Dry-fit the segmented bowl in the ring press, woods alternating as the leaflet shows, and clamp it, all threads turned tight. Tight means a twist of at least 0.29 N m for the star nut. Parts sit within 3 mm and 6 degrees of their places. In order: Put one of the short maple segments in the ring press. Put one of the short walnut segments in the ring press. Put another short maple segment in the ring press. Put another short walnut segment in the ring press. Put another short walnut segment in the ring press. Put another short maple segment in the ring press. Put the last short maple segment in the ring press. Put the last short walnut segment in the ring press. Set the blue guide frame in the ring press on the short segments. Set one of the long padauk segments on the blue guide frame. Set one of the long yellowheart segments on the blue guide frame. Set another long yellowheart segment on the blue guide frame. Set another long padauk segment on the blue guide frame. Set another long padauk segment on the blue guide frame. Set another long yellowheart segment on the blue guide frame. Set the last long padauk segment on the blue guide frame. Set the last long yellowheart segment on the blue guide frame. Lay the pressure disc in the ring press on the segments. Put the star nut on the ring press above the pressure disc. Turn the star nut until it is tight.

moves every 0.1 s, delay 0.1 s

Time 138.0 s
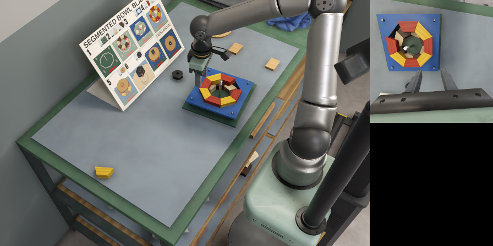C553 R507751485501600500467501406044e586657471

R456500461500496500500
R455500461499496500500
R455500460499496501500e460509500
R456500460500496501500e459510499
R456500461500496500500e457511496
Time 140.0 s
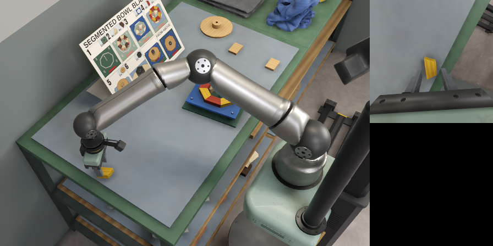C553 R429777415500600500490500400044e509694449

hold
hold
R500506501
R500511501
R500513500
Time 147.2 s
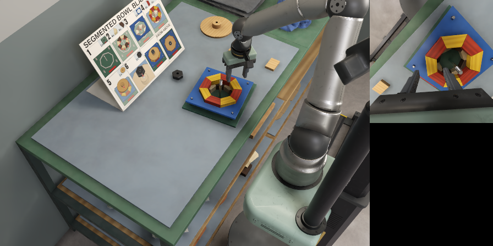C553 R545760508499600502405500467056e603650458

R494487554504501501500e501515526
R493496559504501501500e499521533
R493499560505501501500e497523534
R493501561505501502500
R494501560506501502500
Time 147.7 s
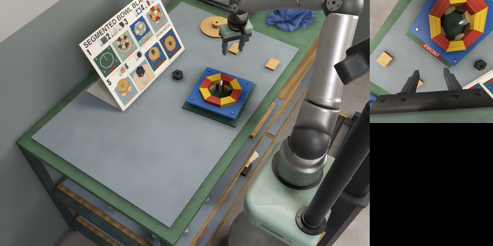C553 R542754534497600509405500469056e602658471

R494500560506501501500
R493500561506500501500
R493501561506501502500e487532530
R493503560506501502500e485536530
R493506561506501501500e480540529
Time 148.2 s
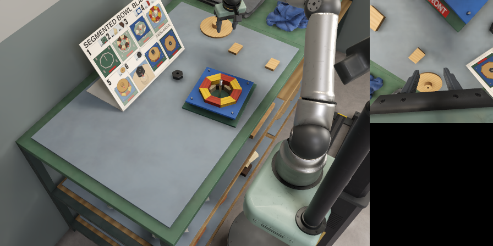C553 R538754567494598518404500471056e596674488

R493511560506501501500
R493517558505501502500
R494526551505500501500
R495537541505500501500
R497538527504501501500
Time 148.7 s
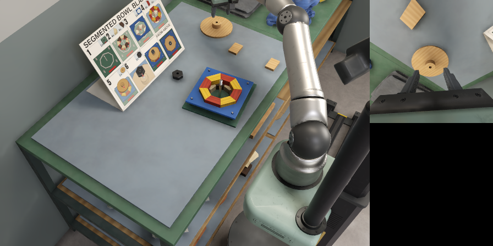C553 R534762598492596526404500472056e581699502

R499533514
R499522505
R499510501
hold
hold
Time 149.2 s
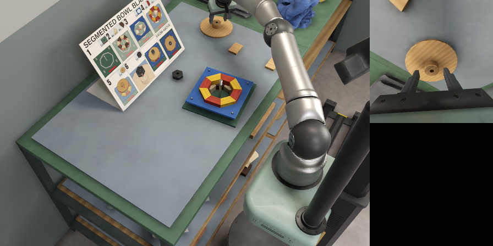C553 R533776605491595529404500472056e576712506

hold
R500505502
R500509503
R499512504
R498513504501500500500
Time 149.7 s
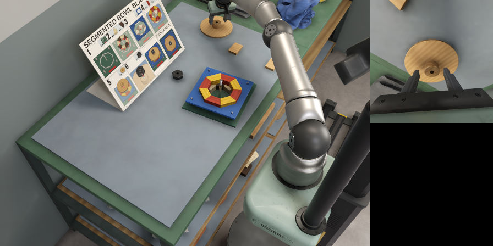C553 R533778606491595529404500472056e575714506

R498512503
R500508503
R500505502
R500504501
hold
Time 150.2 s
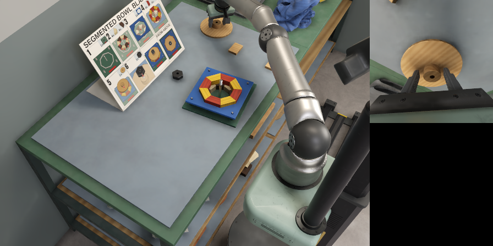C553 R533783607491595530404500472056e573719506

hold
hold
R499500500500500500460
R499500500500500500460
R500500500500500500460
R501500500500500500490
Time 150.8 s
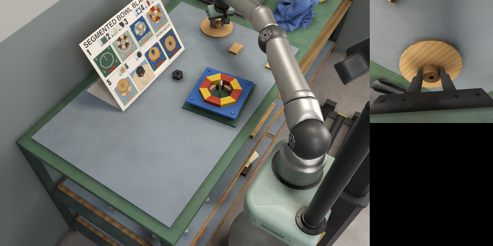C553 R533784607491595530404500472039e572719507

R500493500500501500490
R500482499500502500490
R500468495500504500500
R500457490500507500500
R500454481500510500500e516456491
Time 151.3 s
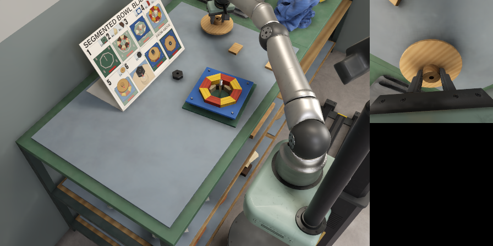C553 R533776606493595530403500476039e573714506

R500457471500512500500
R500464463500512500500
R499473456499513500500
R499481452499514500500
R499487449499514500500
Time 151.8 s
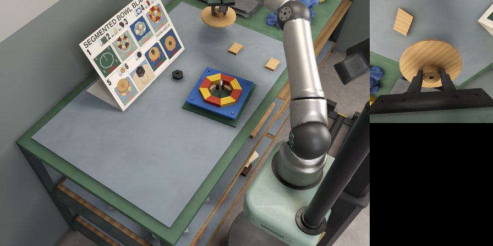C553 R533756590499595532400500498039e582686496

R499493448499514500500e506462472
R498497448499515500500e503467472
R498499448499515500500e498469471
R498499447499515500500e495471470
R499500447499515500500e494474470
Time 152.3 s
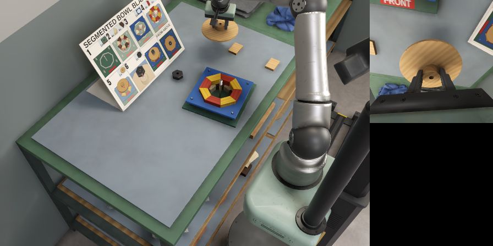C553 R532752562508595530403500525039e585665480

R498500447500515500500e494476470
R497500446500515500500e493479470
R497500447499514500500e493481471
R497500447499513500500e494483471
R497501447499512500500
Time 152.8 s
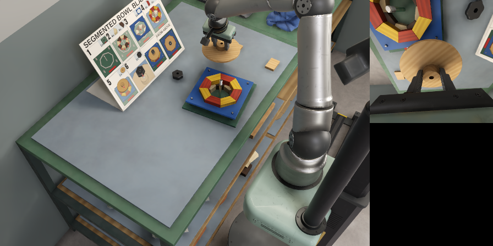C553 R532752530517595527415500553039e581650460

R497502447499511500500
R497503448500511500500
R498505455500509500500
R498508468499505500500
R498508482
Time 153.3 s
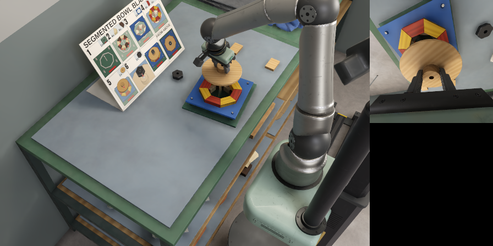C553 R532753505521595524426500568039e578645448

hold
R500500498500500500500
hold
hold
R499501501
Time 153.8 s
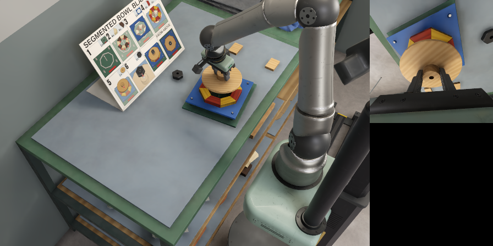C553 R531755500522595522428500569039e578644446

R499503501
R500505501
R501505500
R500505500
R500505500
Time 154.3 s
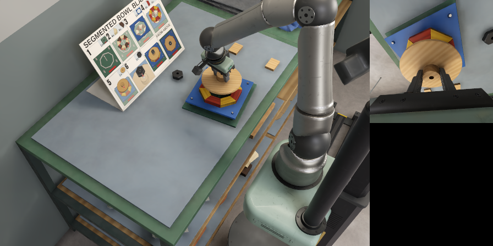C553 R531758500522595522428500569039e577645448

R500506500e501502507
R500506500
R500505500
R500505500
R500505500
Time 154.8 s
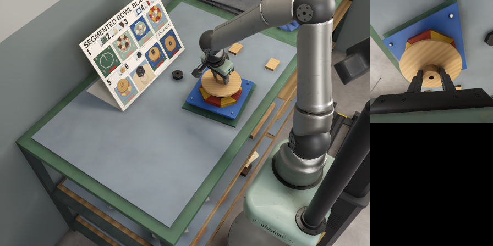C553 R531761500522595522428500569039e577646451

R500506500
R500505499
R500505500
R500505500
R500506500
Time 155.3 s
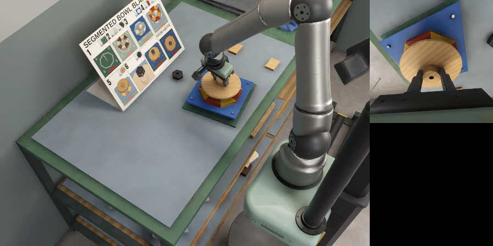C553 R531764500522595522428500569039e576647453

R500506500
R500505500
R500505500
R500505500
R500505500
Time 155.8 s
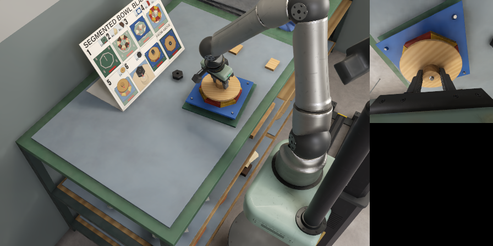C553 R531767500522595522428500569039e575648455

R500505500
R500504500
hold
R500500499
hold
hold
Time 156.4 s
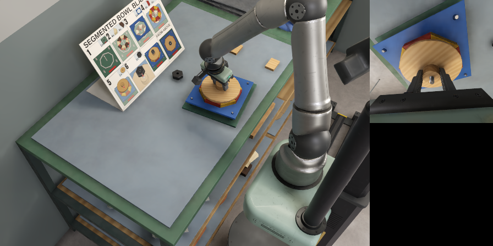C553 R531769500522595522428500569039e574649456

R500500500500500500520
hold
hold
hold
R500493500
R500481500
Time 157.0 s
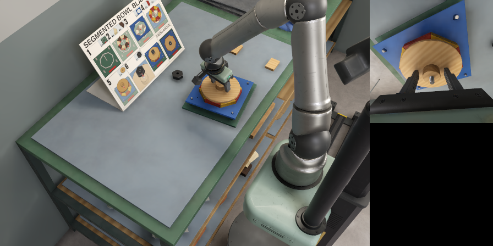C553 R531769500522595522428500569059e574648455

R494470504498495500500
R483464512494485499500e510498497
R472470520491475498500e506507515
R465484526490469498500e499516533
R461497528489465498500e494524542
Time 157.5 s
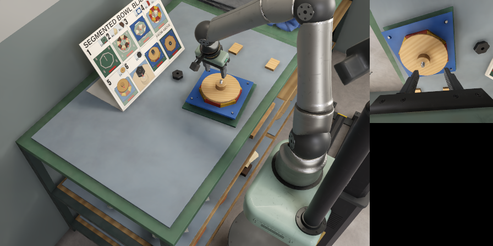C553 R524754505518596520415506552059e578648454

R462503527489463499500e493529543
R465506525490463500500e493531541
R466510525491463500500e491533539
R467516523492463501500e490536537
R469522521493463502500e490539535
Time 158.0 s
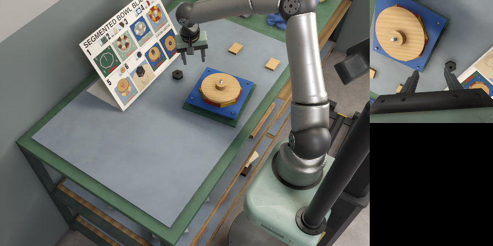C553 R502756520510599509403511477059e572667481

R473531519494463503500
R477541515494464504500
R484542510495470504500
R492535505497479503500
R497523502499488502500
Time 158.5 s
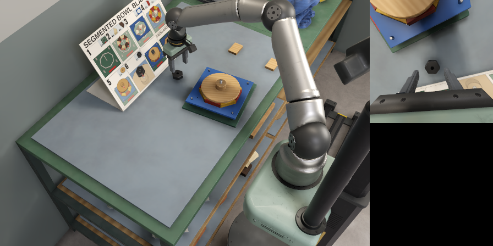C553 R491773528502600500432501426059e568685493

R499510500
hold
hold
hold
R501506500e501504503
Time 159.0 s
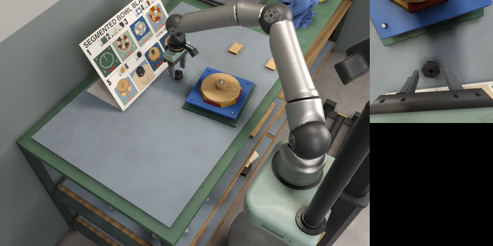C553 R490779528500600500441500420059e568689495

R501511500e501507504
R500512500e499507503
R500511500
R500509500
R500506500
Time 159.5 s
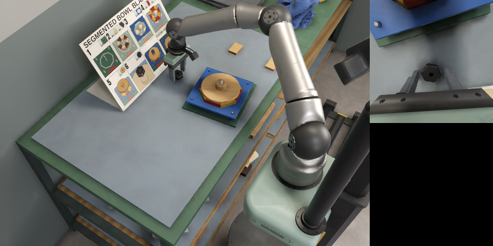C553 R490785528500600500441500420059e567692497

R500502500
hold
hold
R500500500500500500460
R500500500500500500460
R500500500500500500460
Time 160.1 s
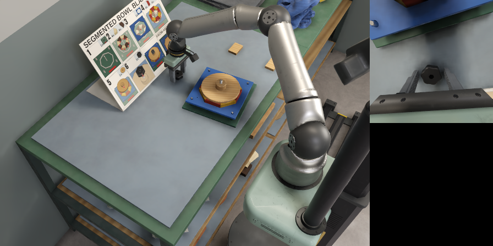C553 R490786528500600500441500420059e567692497

R500500500500500500490
R500493500500497500490
R501482500500491500490
R503471498500480500500
R506464495500468500500e516488497
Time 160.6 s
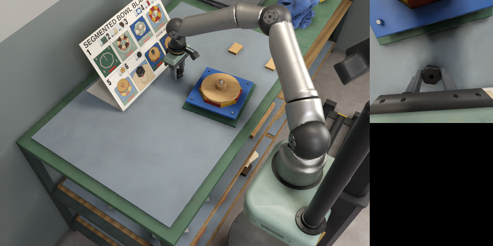C553 R490782528500600500446500416043e568691496

R511463492500460500500e521488498
R516468490500457499500e523488497
R518474488500456499500e525489497
R520479485500456500500e528491497
R523484484500457500500e530493497
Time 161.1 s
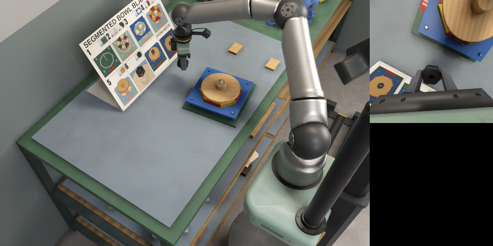C553 R497764524500600500516500401043e579684495

R525487483500457500500e530496498
R525491482499456499500e530498498
R526494482499456499500e530501499
R527496481500456500500e532503499
R528498480500457500500e534505498
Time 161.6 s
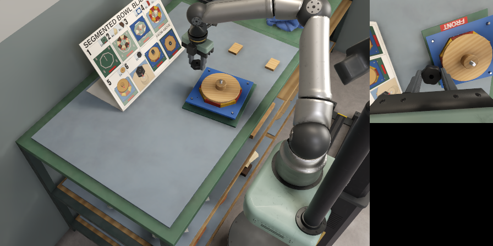C553 R510758514500600500584500446043e596682493

R530499479499457500500e534507497
R532500477499457499500e536508496
R531501478500464499500e533508495
R524502483500476500500
R515502489499487500500
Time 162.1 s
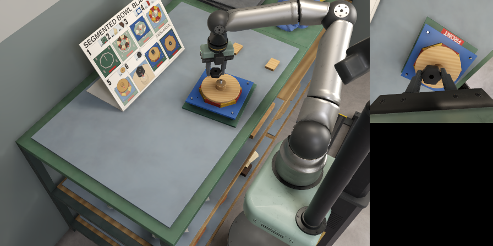C553 R528757502500600501597500525043e618685491

R507501495
hold
hold
R500502500
R499504501
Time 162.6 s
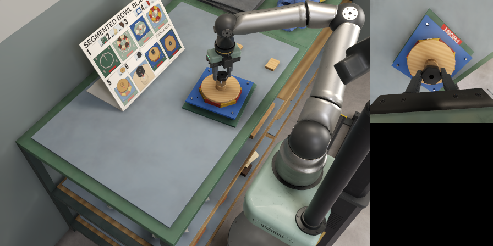C553 R531758500500600500595500532043e620686490

R499504501499500501500
R500504500
R501504500500500500500
R500504500
R500505500
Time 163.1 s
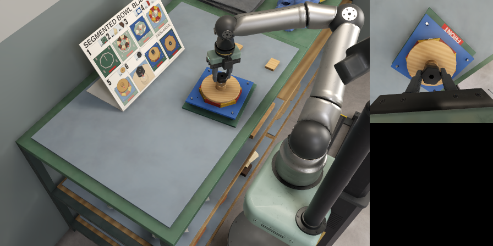C553 R531760500499600499595501532043e620687491

R500505500
R500503500
R500503499
hold
hold
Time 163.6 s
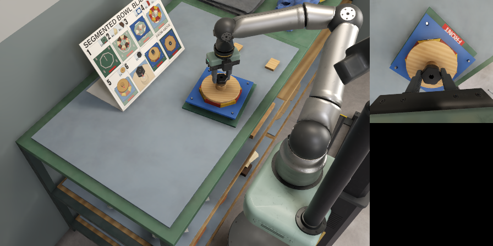C553 R531762500500600500595500532043e620688492

R501501498500513500500
R502501498500529501500e500489493
R502501497500542500500
R501501497499550500500
R501501497499554500500e493477486
